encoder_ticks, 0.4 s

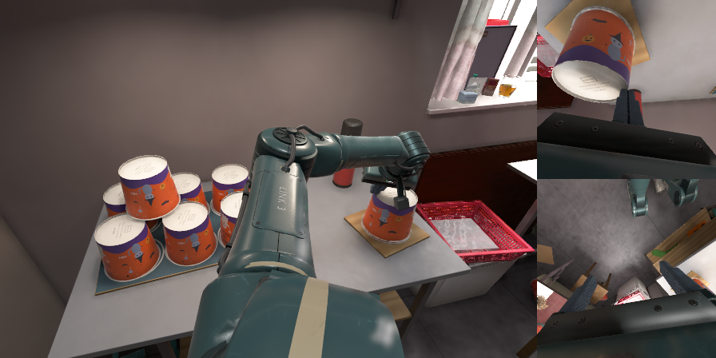R joints -7 128 28 125 -49 81 -136, 317 -269 1006, 0 0 -100, 0 100 0, 110. L joints 89 16 -103 65 -116 65 -118, 669 110 802, 51 12 -85, -8 99 9, 1. Torso joints 276. Base. Camera 7 215 1259, 79 23 -57, 28 -96 0
1966,3508,2361,3475,1488,2971,502,110,3057,2225,881,2783,725,2787,701,1,276,0,0,2048

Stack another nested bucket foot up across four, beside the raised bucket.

1966,3508,2361,3475,1488,2971,502,110,3085,2231,893,2795,745,2813,689,4,276,0,0,2048
